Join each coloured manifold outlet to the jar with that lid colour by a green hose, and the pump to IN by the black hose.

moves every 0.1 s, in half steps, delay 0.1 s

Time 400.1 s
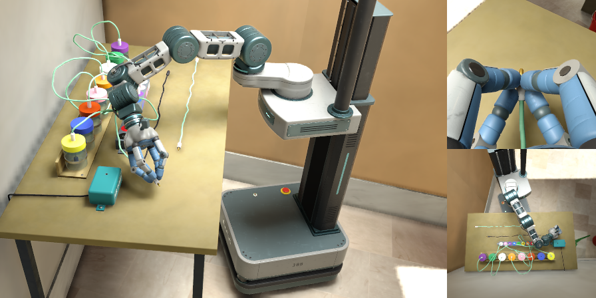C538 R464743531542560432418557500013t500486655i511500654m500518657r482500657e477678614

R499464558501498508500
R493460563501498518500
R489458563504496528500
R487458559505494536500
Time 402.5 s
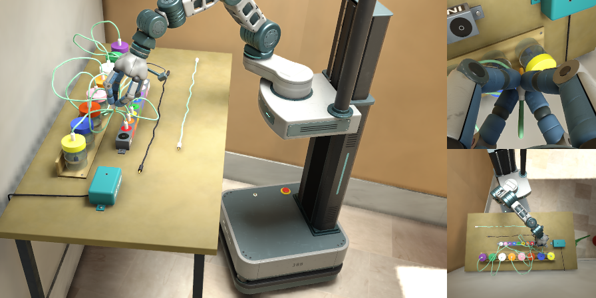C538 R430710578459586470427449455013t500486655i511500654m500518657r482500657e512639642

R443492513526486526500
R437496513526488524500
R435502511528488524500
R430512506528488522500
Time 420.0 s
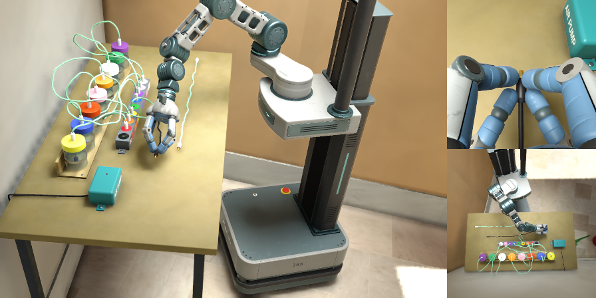C538 R464742563488564424426546550017t500483655i514500654m500519656r481500656e507652647

R524478522519484533500
R516478523520484530500
R508478523520484530500
R502476524520482530500
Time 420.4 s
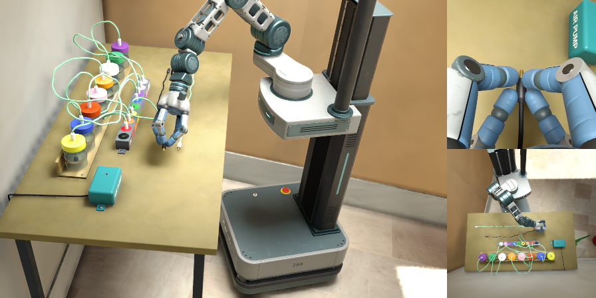C538 R469738568481570431413521545017t500483655i514500654m500519656r481500656e518644649

R496478522522482528500
R492480521522482528500
R487482519522482528500
R485486519522482528500
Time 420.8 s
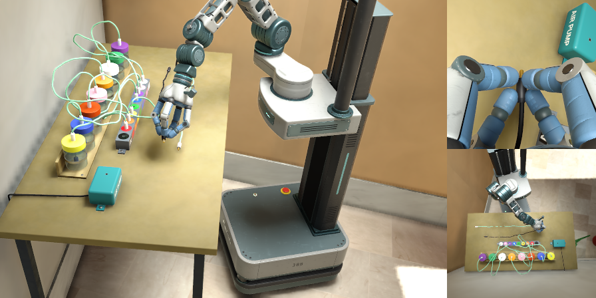C538 R469734573474575439406495534017t500483655i514500654m500519656r481500656e524639651

R481488520524482526500
R479490518524482526500
R479492516524482526500
R479494514524482526500
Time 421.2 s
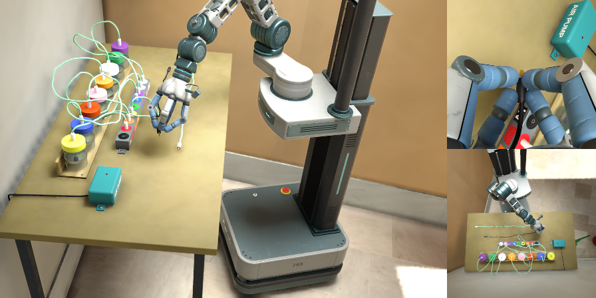C538 R465731577466578448406472519017t500483655i514500654m500519656r481500656e527636651

R477494514526480526500
R475496514526480524500
R475498512528482522500
R473498512528482522500
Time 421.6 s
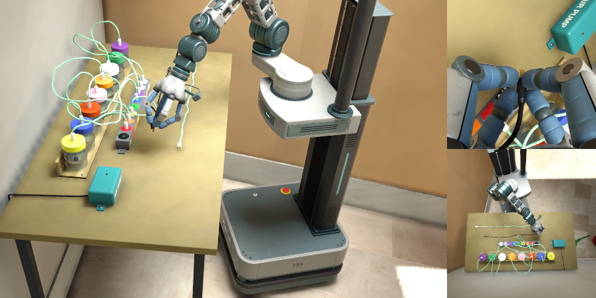C538 R460730580459580457411454499017t500483655i514500654m500519656r481500656e528635650

R473500510528480522500
R473500512528480522500
R473502510528482522500
R473504510530482522500e498510480
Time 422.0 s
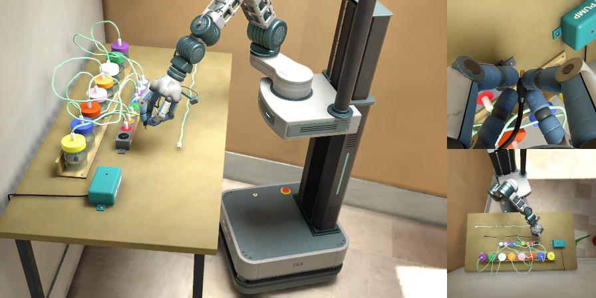C538 R454730583452581467421443476017t500483655i514500654m500519656r481500656e527635647

R471504510530480520500e494514480
R469504510529480518500
R467506509529482518500
R467510509531482518500
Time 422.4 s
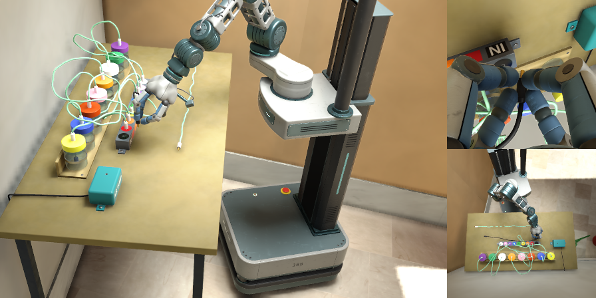C538 R448731586445580476435441453017t500483655i514500654m500519656r481500656e525638643

R463510509531482518500
R463514509531482516500
R465526509529484514500
R472538506527486512500t500501500i499500500m500493497r506500498
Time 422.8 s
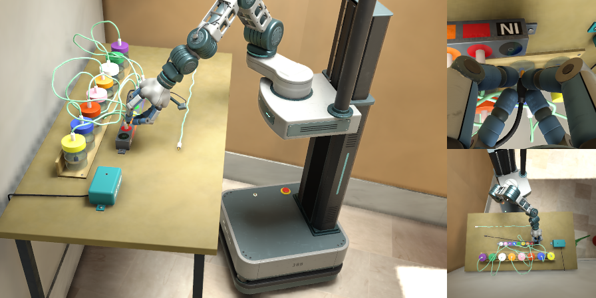C538 R440733588438577486449447433017t500483655i514500654m500519656r481500656e521641637

R484540503517492509500
R494536500t500501500
R500520502t500501500i499500500r507500497
Rt500501500
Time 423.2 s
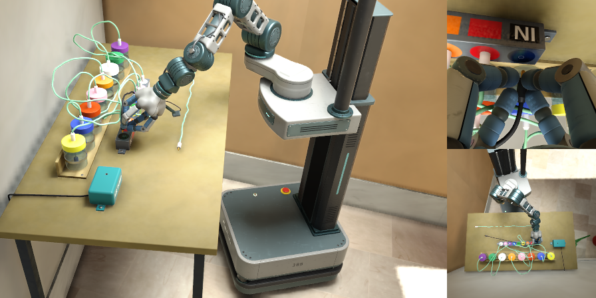C538 R436741589434575492457453423016t500483655i513500654m500519656r482500656e518646631

Ri499500500m500492497
R500500500t500501500
Ri499500500r507500497
hold
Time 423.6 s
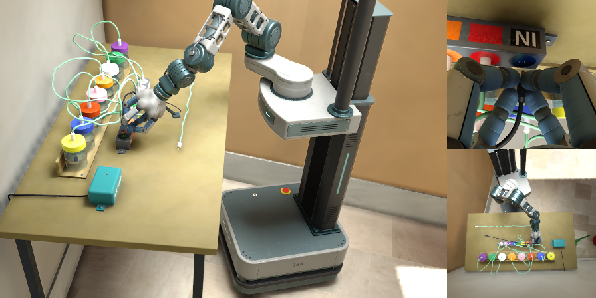C538 R436742589434575492456453423015t500484655i512500654m500519656r482500656e517646631

R500502500502500500500t500501500m500491497
R500510500508500497500i499500500r508500497
R500514500512500495500
R500514500t500501500m500491496
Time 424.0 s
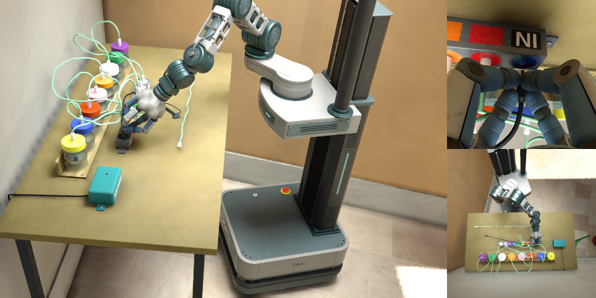C538 R436743589435575493456455422014t500485655i511500654m500518657r482500656e517647630

R500510500i498500500
R502510500m500490496r509500497
R502510500t500501499i498500499
Rr509500496
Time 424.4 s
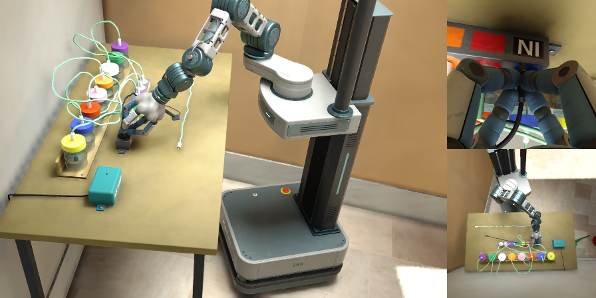C538 R436745589436576496455458421014t500486655i510500654m500518657r482500657e516648628

Rt500501500
Rt500501500
hold
hold
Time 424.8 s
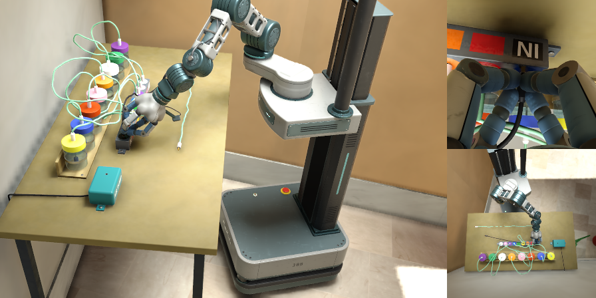C538 R436745589436576496456458421013t500486655i510500654m500518657r483500657e516648628

Rt500499501i503500501m500493497r505500498
Rt500498501i504500502m500495498r504500499
Rm500494498
Rt500502499i497500499m500489496r510500496
R500508498t500507497i490500495m500483492r516500492
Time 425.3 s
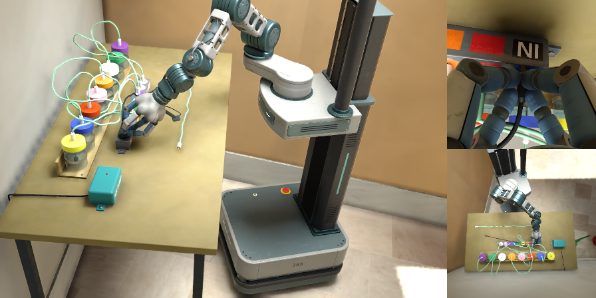C538 R436745589436576496456458421015t500485656i513500655m500519657r482500657e516648628

R500512498t500509495i487500492m500480489r519500489
R500516500t500505497i492500495m500483491r516500491
R498518500t500498501i502500501m500493497r507500497
R500518500502500498500t500495503i506500503m500496499r503500499
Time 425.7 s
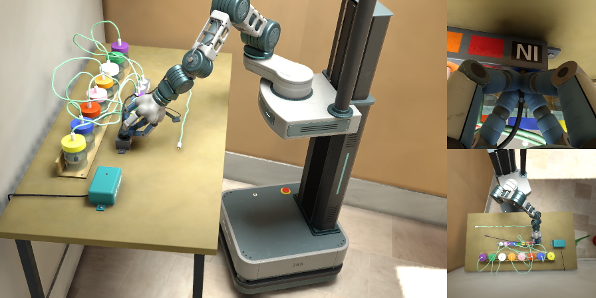C538 R436746589435576496456458421010t500489654i508500653m500517657r483500656e516649627

Rt500496502
Rt500498501i501500500m500495498r505500498
Rt500503498i493500496m500488493r512500494
Rt500507497i487500493m500482490r518500491
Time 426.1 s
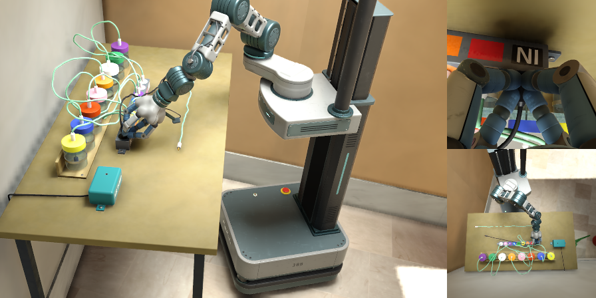C538 R436747589435576496455458421009t500488655i511500654m500516657r484500656e515649626

R498506500t500505497i489500494m500484491r515500492
R498502500t500498500i500500499m500493496r506500496
R496496498500500494500t500490503i511500503m500505500r495500500
R492490499499500486500t500487504i516500505m500510502r490500502
